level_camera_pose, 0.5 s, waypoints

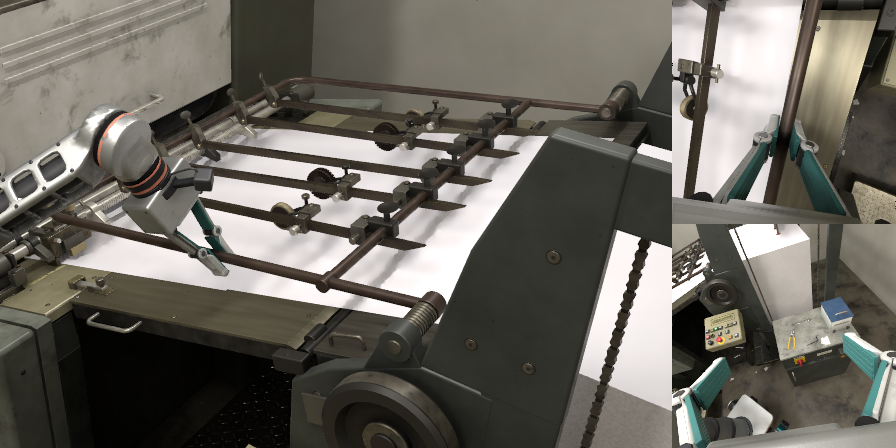R 2 489 5, 48 57 66, 80 3 -60, 144. L -135 760 1089, 51 84 18, -41 42 -81, 15. Camera 1938, 3 53 85, 100 -5 0
R500622251548557566580503440144 L466690522551584518459542419015

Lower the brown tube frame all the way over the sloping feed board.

R501622251548557566580503440144 L468700521555582513461539417000
